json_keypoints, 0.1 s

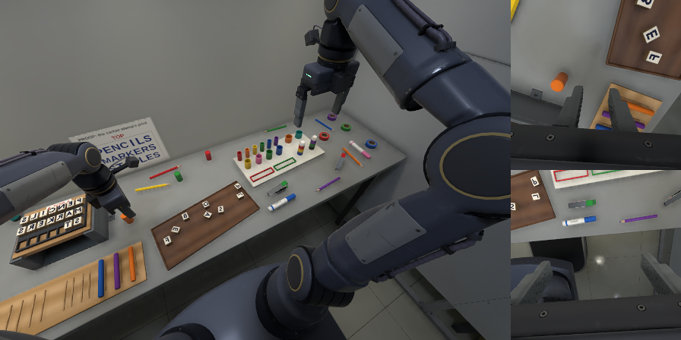R 336 -365 377, 0 0 -100, 0 -100 0, 110. L 467 177 133, 0 0 -100, -96 -29 0, 31. Base. Camera 41 -36 648, 58 -30 -76, -46 -89 0
{"right": {"points": [336.1, -364.7, 496.9, 336.0, -299.6, 377.0, 335.7, -429.6, 376.9]}, "left": {"points": [466.8, 176.4, 253.4, 442.8, 169.5, 133.3, 491.4, 184.1, 133.5]}, "base": [0.0, 0.0, 0.000]}

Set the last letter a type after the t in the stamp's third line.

{"right": {"points": [336.1, -364.8, 496.8, 336.2, -299.7, 376.9, 335.9, -429.6, 376.7]}, "left": {"points": [449.3, 116.0, 244.2, 426.1, 105.9, 124.2, 472.6, 126.2, 124.2]}, "base": [-0.1, 0.1, 0.000]}
